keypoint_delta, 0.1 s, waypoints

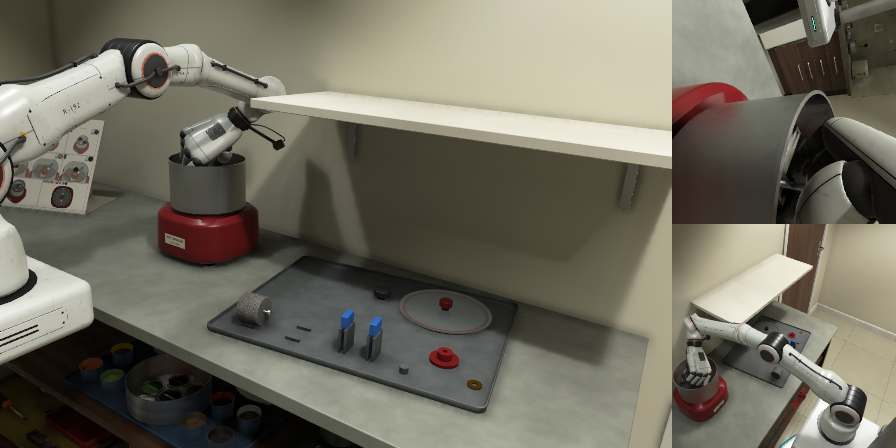R -345 376 1397, -41 78 48, -65 11 -75, 42, tips 21 25 177, 21 111 178, 9 64 89, -14 61 80, -31 59 72. Base. Camera 1355, 2 32 95, 100 -5 0

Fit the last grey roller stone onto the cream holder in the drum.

R499499499505498505498500499t500499500i500499500m500498508r500498504l501498504 B500500500
